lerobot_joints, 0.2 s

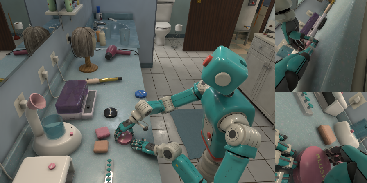R joints 58 15 -42 93 26 -82 27, 450 -28 831, 8 3 -100, 95 30 9, 63, tips 8 -7 80, 12 71 81, 1 68 83, -10 64 80, -18 63 71. L joints 31 34 -42 122 25 -56 21, 366 26 794, 29 -22 -93, -74 56 -37, 19, tips 37 -69 49, 17 -95 64, 3 -100 68, -11 -95 65, -26 -80 57. Torso joints 255. Camera 452 565 1483, -7 -83 -56, -100 7 3
{"right_j1.pos": 57.6, "right_j2.pos": 15.4, "right_j3.pos": -41.8, "right_j4.pos": 93.1, "right_j5.pos": 26.3, "right_j6.pos": -81.9, "right_j7.pos": 27.2, "right_grip.pos": 100, "right_thumb_x.pos": 7.6, "right_thumb_y.pos": -7.2, "right_thumb_z.pos": 80.3, "right_index_x.pos": 12.1, "right_index_y.pos": 70.6, "right_index_z.pos": 81.4, "right_middle_x.pos": 1.2, "right_middle_y.pos": 67.6, "right_middle_z.pos": 82.5, "right_ring_x.pos": -10.2, "right_ring_y.pos": 63.9, "right_ring_z.pos": 80.1, "right_little_x.pos": -18.1, "right_little_y.pos": 62.7, "right_little_z.pos": 70.6, "left_j1.pos": 31.3, "left_j2.pos": 34.1, "left_j3.pos": -42.0, "left_j4.pos": 122.2, "left_j5.pos": 25.1, "left_j6.pos": -55.6, "left_j7.pos": 20.9, "left_grip.pos": 30, "left_thumb_x.pos": 36.7, "left_thumb_y.pos": -68.6, "left_thumb_z.pos": 49.0, "left_index_x.pos": 17.3, "left_index_y.pos": -94.9, "left_index_z.pos": 64.1, "left_middle_x.pos": 2.9, "left_middle_y.pos": -100.4, "left_middle_z.pos": 67.9, "left_ring_x.pos": -11.2, "left_ring_y.pos": -95.0, "left_ring_z.pos": 64.7, "left_little_x.pos": -25.9, "left_little_y.pos": -80.5, "left_little_z.pos": 57.3, "t1.pos": 254.8}

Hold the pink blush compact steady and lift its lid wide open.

{"right_j1.pos": 57.3, "right_j2.pos": 15.3, "right_j3.pos": -42.0, "right_j4.pos": 93.7, "right_j5.pos": 26.2, "right_j6.pos": -82.1, "right_j7.pos": 27.4, "right_grip.pos": 81, "right_thumb_x.pos": 12.3, "right_thumb_y.pos": -0.6, "right_thumb_z.pos": 81.3, "right_index_x.pos": 12.7, "right_index_y.pos": 55.5, "right_index_z.pos": 84.6, "right_middle_x.pos": 2.9, "right_middle_y.pos": 57.5, "right_middle_z.pos": 82.5, "right_ring_x.pos": -8.4, "right_ring_y.pos": 58.9, "right_ring_z.pos": 80.1, "right_little_x.pos": -18.1, "right_little_y.pos": 62.6, "right_little_z.pos": 70.7, "left_j1.pos": 32.6, "left_j2.pos": 33.1, "left_j3.pos": -41.8, "left_j4.pos": 119.9, "left_j5.pos": 28.8, "left_j6.pos": -55.6, "left_j7.pos": 21.1, "left_grip.pos": 28, "left_thumb_x.pos": 36.8, "left_thumb_y.pos": -68.9, "left_thumb_z.pos": 49.2, "left_index_x.pos": 17.2, "left_index_y.pos": -95.1, "left_index_z.pos": 64.2, "left_middle_x.pos": 1.9, "left_middle_y.pos": -97.4, "left_middle_z.pos": 70.9, "left_ring_x.pos": -11.1, "left_ring_y.pos": -94.9, "left_ring_z.pos": 65.2, "left_little_x.pos": -25.9, "left_little_y.pos": -80.8, "left_little_z.pos": 56.3, "t1.pos": 254.6}
